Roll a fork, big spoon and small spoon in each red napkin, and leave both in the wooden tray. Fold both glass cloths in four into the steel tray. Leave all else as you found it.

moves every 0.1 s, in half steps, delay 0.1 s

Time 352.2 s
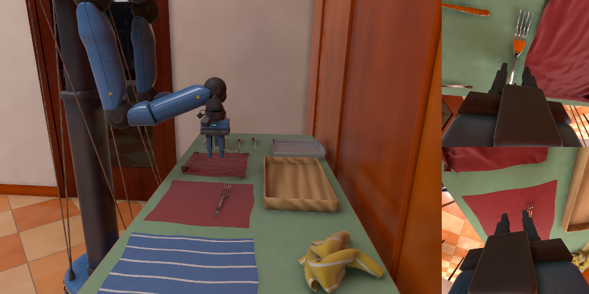C516 R496584515500600500599500487030e419544510 L497605618500600500481500402034e418545616

L495528502
L497522501
L497512501
hold
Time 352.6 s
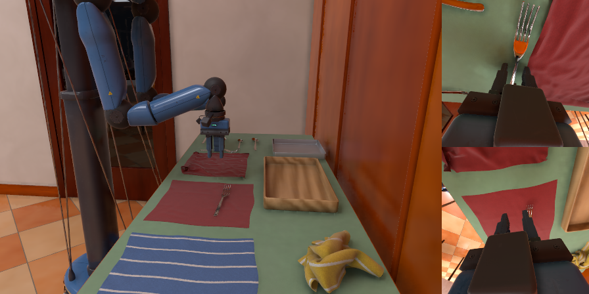C516 R496584515500600500599500487030e419544510 L497610619500600500481500402028e417545616

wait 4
L500498500500500500494
hold
L500500500500500500494
hold
L500500500500500500494
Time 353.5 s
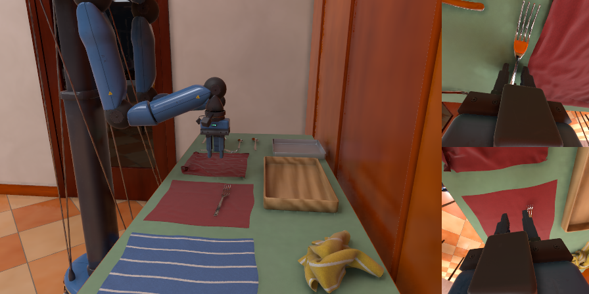C516 R496584515500600500599500487030e419544510 L497610619500600500481500402024e417545616

L500500500500500500494
L500500500500500500494
L500498500500500500494
L500498500500500500496
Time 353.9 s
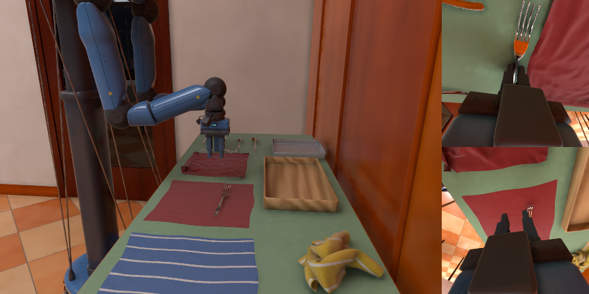C516 R496584515500600500599500487030e419544510 L497610619500600500481500402010e417545616

L500500500500500500497
L500500500500500500497
hold
hold
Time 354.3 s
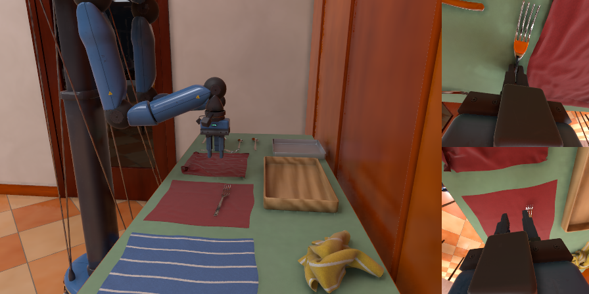C516 R496584515500600500599500487030e419544510 L497610619500600500481500402007e417545616

hold
L501488498500498500500
L499476496500496500500
L499468496500492500500
L502466494500490500500
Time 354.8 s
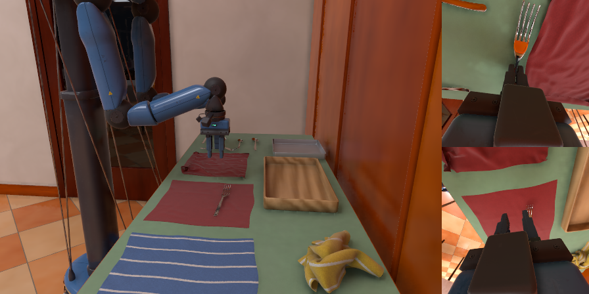C516 R496584515500600500599500487030e419544510 L497607618500600500483500401007e417545616

L503468492500490500500
L503476492500490500500
L501486490500488500500
L502492488500486500500
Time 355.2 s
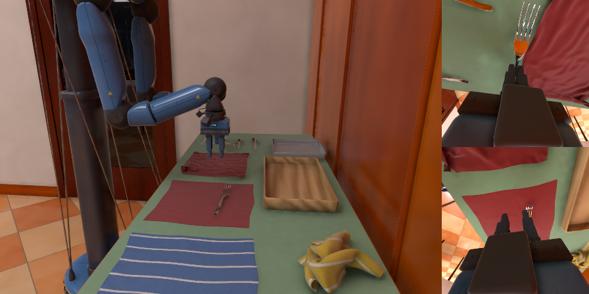C516 R496584515500600500599500487030e419544510 L497601617500600500491500400007e417545616

L503494484500482500500
L503494480500478500500
L503494478500474500500
L505496474500472500500
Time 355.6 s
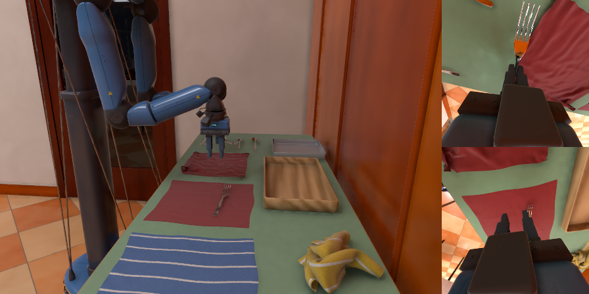C516 R496584515500600500599500487030e419544510 L498600613500600500507500400007e418545616

L504496472500470500500
L504496470498468499500
L505496468498466499500
L506496466500466500500
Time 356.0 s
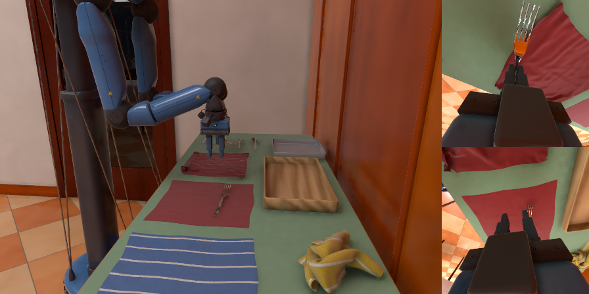C516 R496584515500600500599500487030e419544510 L499599605500600500534500406007e420545616

L506496464500464500500
L504496463500462500500
L505496461500462500500
L507498462498464499500
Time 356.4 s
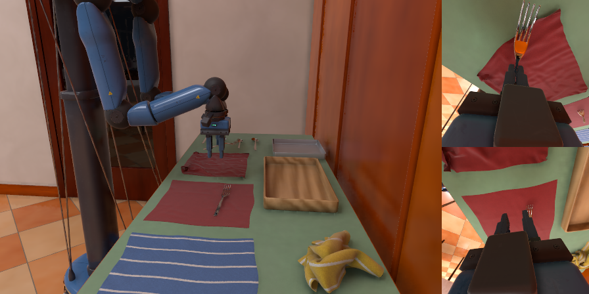C516 R496584515500600500599500487030e419544510 L500598597500600501559501419007e423545616

L506498464498464499500
L504498463500464500500
L504496463500464500500
L506498464498464499500
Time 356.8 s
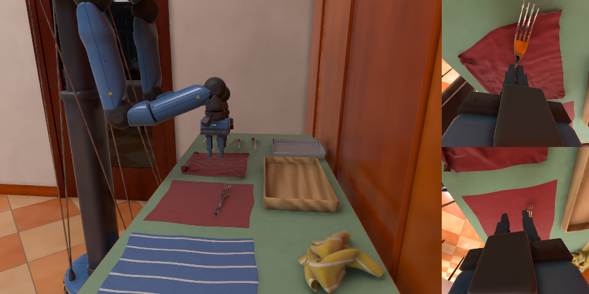C516 R496584515500600500599500487030e419544510 L501598590500600500577500436007e425545615

L506498466498466499500
L505498468500470500500
L504498470500472500500
L504498472500474500500
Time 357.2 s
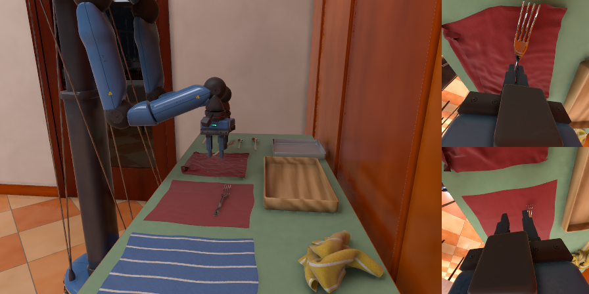C516 R496584515500600500599500487030e419544510 L503598581500600500592500460007e430544613

L505498474498478499500
L504500476498480499500
L503508480500482500500
L503516480500484500500
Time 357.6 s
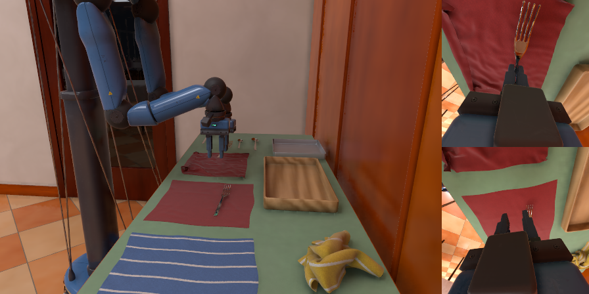C516 R496584515500600500599500487030e419544510 L504598577500600500597500474007e431544612

L503526480500486500500
L502534482500486500500
L500532487500490500500
L501528492498494499500
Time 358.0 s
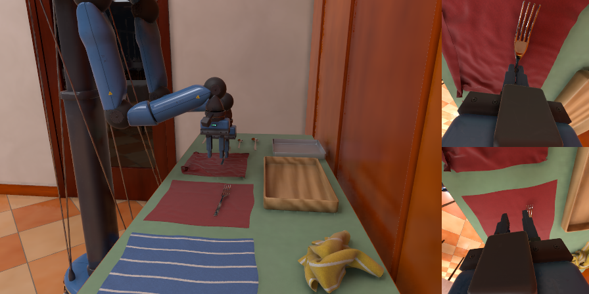C516 R496584515500600500599500487030e419544510 L504604572500600500599500485007e434544610

L501522496
L500516500
L500510500500500500500
L500508500
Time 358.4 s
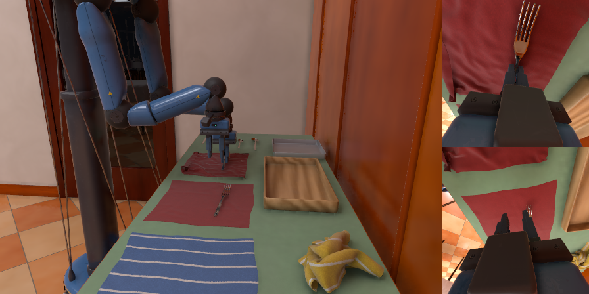C516 R496584515500600500599500487030e419544510 L504609572500600500599500487007e434544610

hold
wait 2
L500500500500500500519
hold
hold
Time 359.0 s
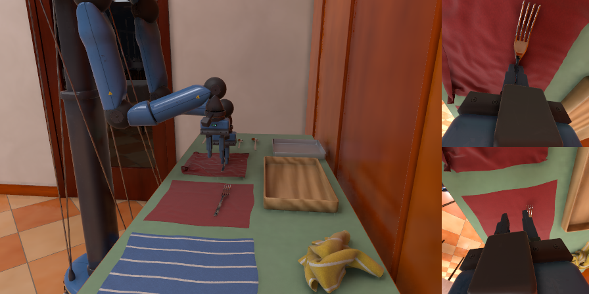C516 R496584515500600500599500487030e419544510 L504610572500600500599500487007e434544610

hold
hold
hold
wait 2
L499486502
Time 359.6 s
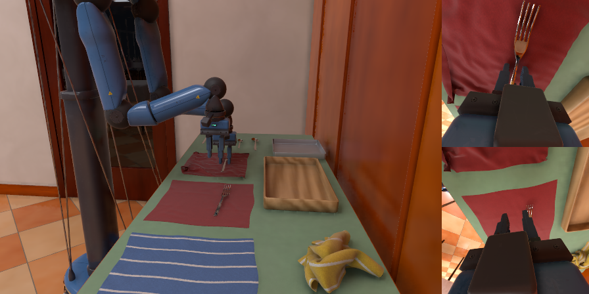C516 R496584515500600500599500487030e419544510 L505610572500600500599500487026e434544610

L499472504
L500466506
L500462506
L500464506
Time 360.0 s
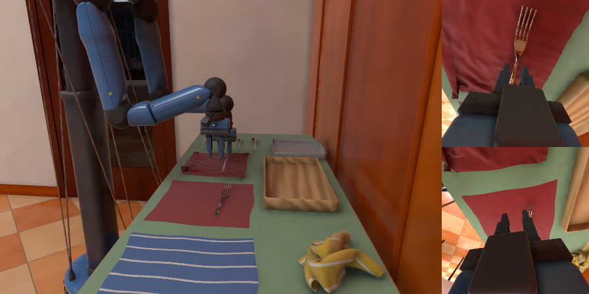C516 R496584515500600500599500487030e419544510 L505605572500600499599500487026e434544610

L501472509
L505480515
L509486522
L515490535
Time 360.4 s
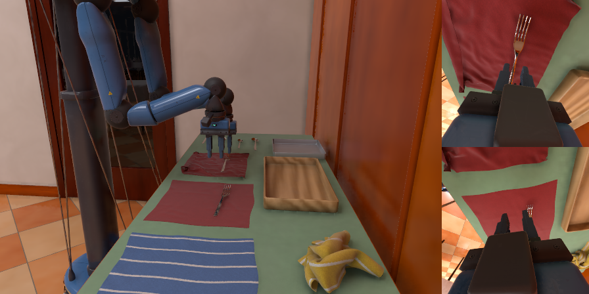C516 R496584515500600500599500487030e419544510 L505598575500600499599500487026e433544610

L521492548
L528492559
L536492568
L540492573
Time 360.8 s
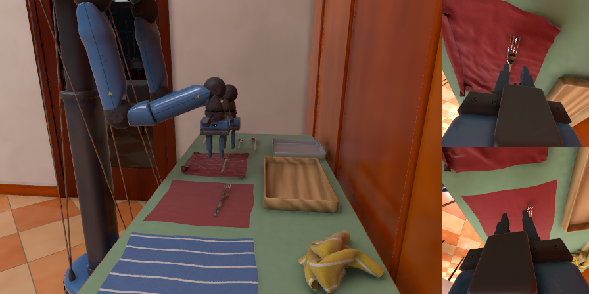C516 R496584515500600500599500487030e419544510 L511596587500600499599500487026e436544612

L542492578
L546492586
L547494589
L547494591
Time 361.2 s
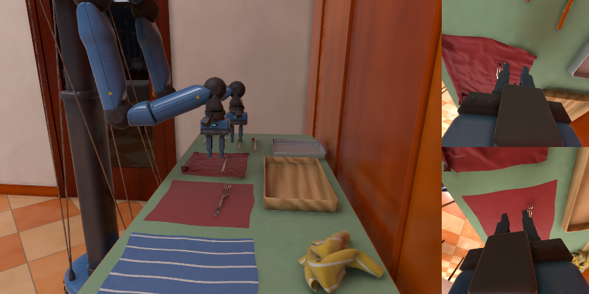C516 R496584515500600500599500487030e419544510 L521594605500600499599500487026e443542614

L549494591
L549494589
L547496584
L544496579
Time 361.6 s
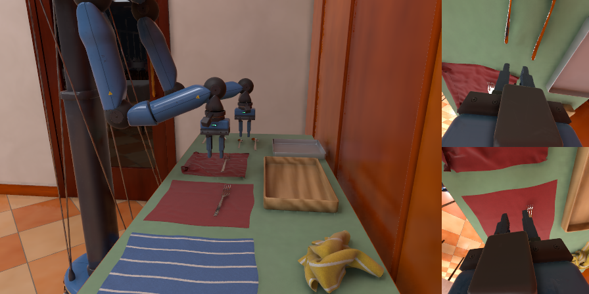C516 R496584515500600500599500487030e419544510 L530594623500600499599500487026e451540618

L541496576
L536496566
L531496557503500499506
L524496547
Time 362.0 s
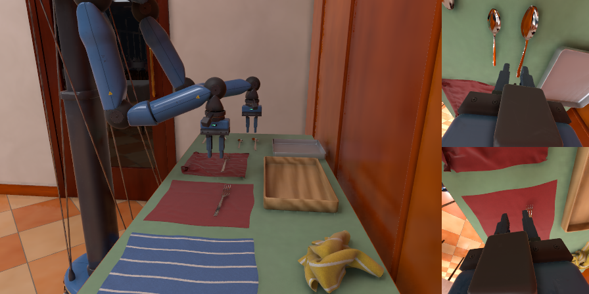C516 R496584515500600500599500487030e419544510 L540593641500600499599500487026e463535625

L520496534
L510496518
L502498505
hold
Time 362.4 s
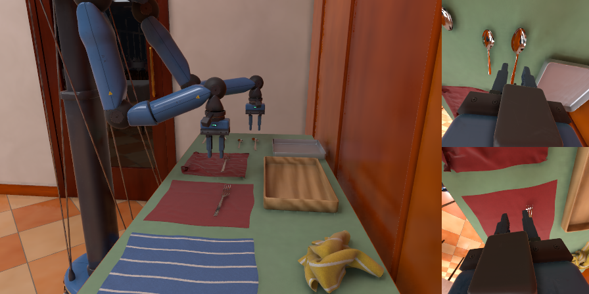C516 R496584515500600500599500487030e419544510 L544593647500600500599500487032e466533627

hold
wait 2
L501508498
L499518496
L500528494500498500500
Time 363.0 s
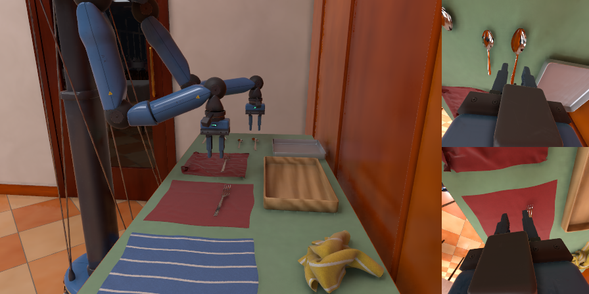C516 R496584515500600500599500487030e419544510 L544593647500600500599500487032e466533627

L500534494
L502534494500498500500
L503536492
L501536492500498500500
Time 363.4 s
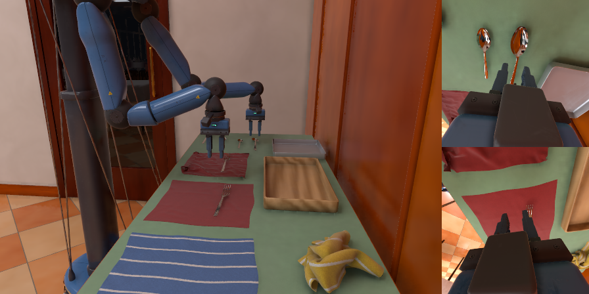C516 R496584515500600500599500487030e419544510 L544600646500600500599500488032e467533627

L500532494500498500497
L499524496
L499518496
L501510498
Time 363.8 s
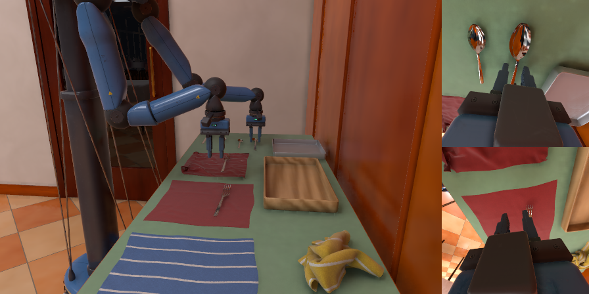C516 R496584515500600500599500487030e419544510 L544608644500600500599500489029e468532627

hold
hold
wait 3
L498500499500500500494
hold
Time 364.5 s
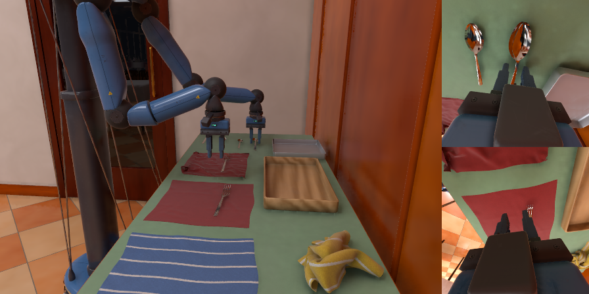C516 R496584515500600500599500487030e419544510 L544609644500600500599500489029e468532627

L500500500500500500494
L500500500500500500494
hold
hold
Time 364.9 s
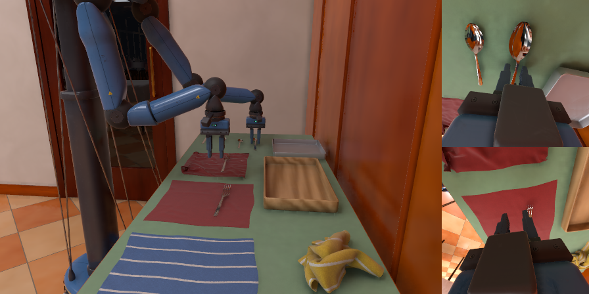C516 R496584515500600500599500487030e419544510 L544609644500600500599500489023e468532627

hold
L500498500500500500494
hold
L500500500500500500497
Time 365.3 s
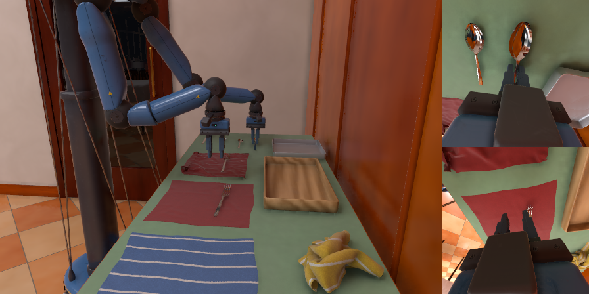C516 R496584515500600500599500487030e419544510 L544609644500600500599500489011e468532626

L500500500
L500500500500500500497
hold
hold
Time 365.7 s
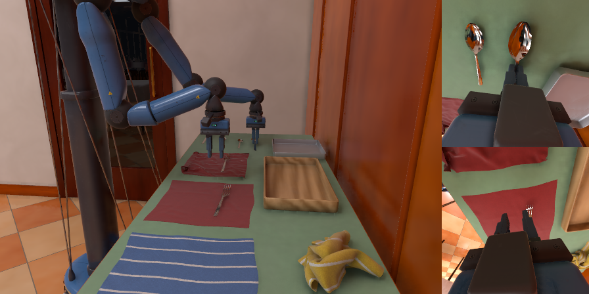C516 R496584515500600500599500487030e419544510 L544609644500600500599500489006e469532627

L500500500500500500504
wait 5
L498488499
L497474497
L496466494
L494462494
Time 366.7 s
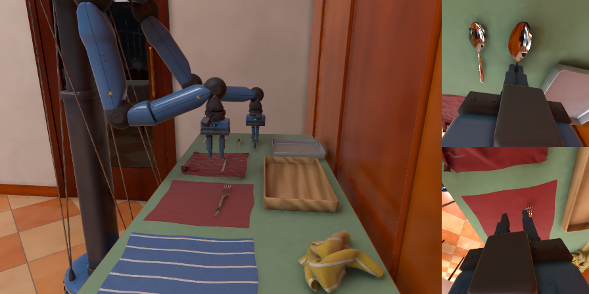C516 R496584515500600500599500487030e419544510 L544604643500600500599500489006e467533626

L493466491
L491474488
L490482482
L485490471
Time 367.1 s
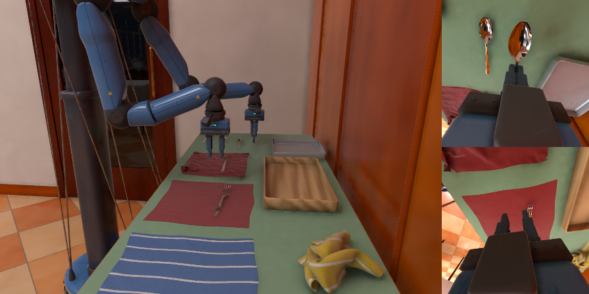C516 R496584515500600500599500487030e419544510 L542599641500600500599500489006e464534625

L473494455
L467494442
L459494429
L454494418
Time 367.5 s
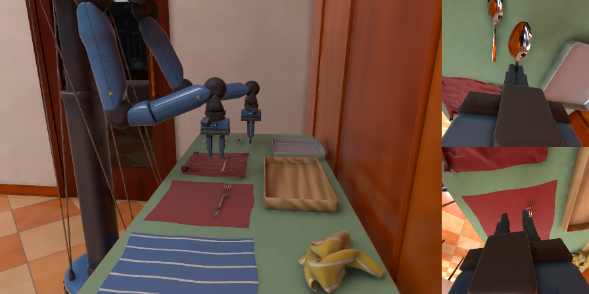C516 R496584515500600500599500487030e419544510 L536597630500600500599500489006e458537621

L451496411500502500500
L448498406
L446498405
L446496405497502501500
